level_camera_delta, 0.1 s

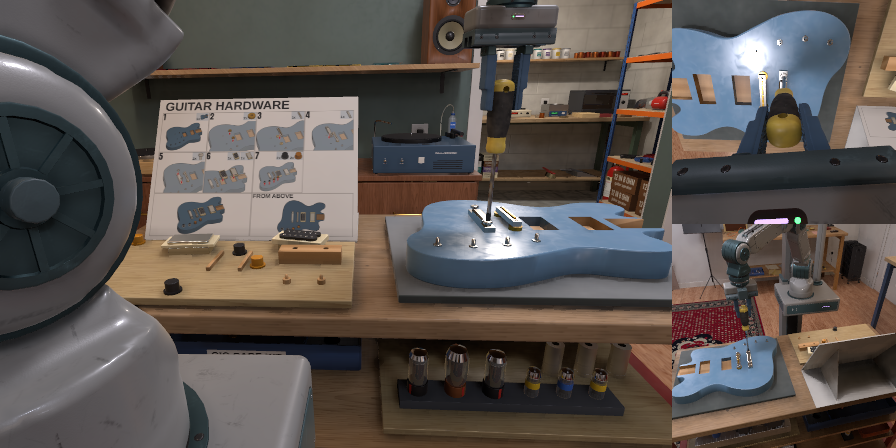R 238 17 603, 0 100 0, -100 0 -5, 31. Camera 1134, -1 31 95, 100 2 0

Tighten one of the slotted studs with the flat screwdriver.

R498499500499531501491
